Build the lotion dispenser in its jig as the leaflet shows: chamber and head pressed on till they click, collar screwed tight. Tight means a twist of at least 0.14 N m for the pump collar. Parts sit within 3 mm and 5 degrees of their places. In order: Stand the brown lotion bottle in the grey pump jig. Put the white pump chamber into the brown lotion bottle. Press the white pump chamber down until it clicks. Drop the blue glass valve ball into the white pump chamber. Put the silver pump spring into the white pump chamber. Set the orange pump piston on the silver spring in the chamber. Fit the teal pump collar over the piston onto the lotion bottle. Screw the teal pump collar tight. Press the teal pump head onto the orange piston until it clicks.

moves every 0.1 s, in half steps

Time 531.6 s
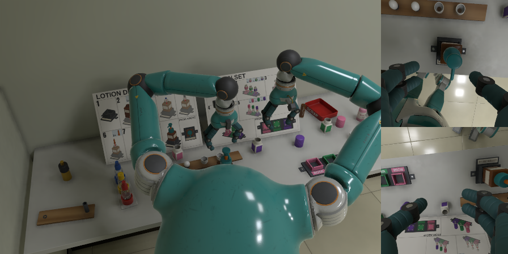C539 R572691492501600500402501479048t500467645i512532646m488532646e633650453 L522703483497599514596499527069t500544645i512458646m488458646e456656505

L463466460511500506500e492456480
L480480480506500503500e494476489
L494496494
hold
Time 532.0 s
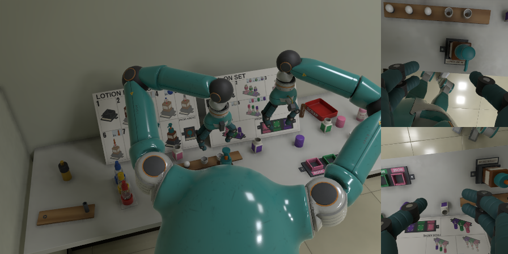C539 R572691492501600500402501479048t500467645i512532646m488532646e633650453 L517698478495598520596500528070t500544645i512457646m488457647e454649501

hold
hold
hold
hold
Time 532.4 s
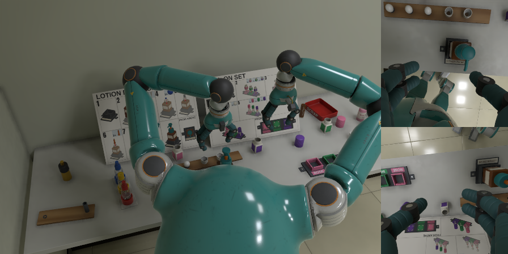C539 R572691492501600500402501479048t500467645i512532646m488532646e633650453 L517698478494598519596500528070t500544645i512457646m488457647e454649502

hold
hold
hold
hold
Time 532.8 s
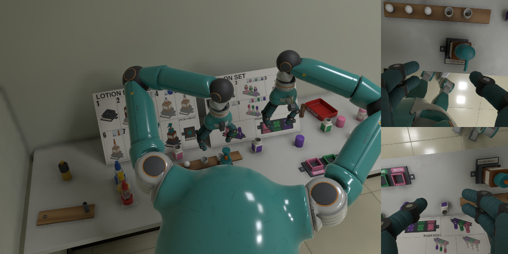C539 R572691492501600500402501479048t500467645i512532646m488532646e633650453 L517698478494598519596500528070t500544645i512457646m488457647e454649502

done
